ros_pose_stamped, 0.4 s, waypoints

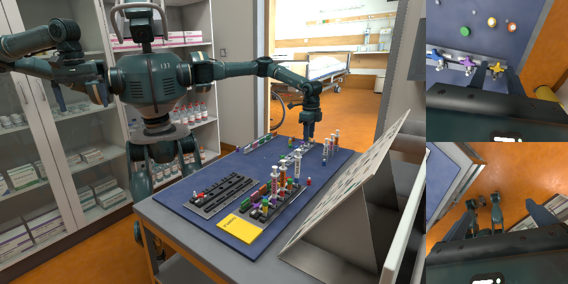R 361 -208 312, 0 0 -100, 0 -100 0, 110. L 282 626 52, 0 0 -100, -54 84 0, 38. Base. Camera 1189 12 465, -91 19 -37, 23 97 -7
right_pose: {position: {x: 0.3611, y: -0.2078, z: 0.3122}, orientation: {x: -1.000, y: 0.000, z: 0.000, w: 0.000}}
right_gripper: {position: 0.1100}
left_pose: {position: {x: 0.2823, y: 0.6256, z: 0.0518}, orientation: {x: 0.283, y: -0.959, z: -0.002, w: 0.000}}
left_gripper: {position: 0.0376}
base: {forward: 0.0000, left: 0.0000, turn_left: 0.000}

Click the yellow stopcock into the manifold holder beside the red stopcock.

right_pose: {position: {x: 0.3611, y: -0.2079, z: 0.3122}, orientation: {x: -1.000, y: 0.000, z: 0.000, w: 0.000}}
left_pose: {position: {x: 0.2824, y: 0.6255, z: 0.0467}, orientation: {x: 0.284, y: -0.959, z: -0.002, w: -0.001}}
base: {forward: -0.0001, left: 0.0000, turn_left: 0.000}
